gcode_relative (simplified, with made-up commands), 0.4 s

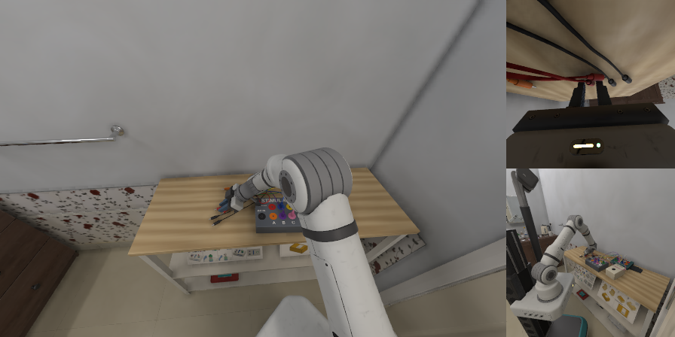R 181 618 19, -51 49 -71, -69 -72 0, 20. Base. Head 46 43. Camera -19 209 663, 51 53 -68, 72 -69 0

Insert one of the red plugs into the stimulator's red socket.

G91 G1 X-2.8 Y2.5 Z-4.4 A0.0 B0.0 C0.0 S19.0
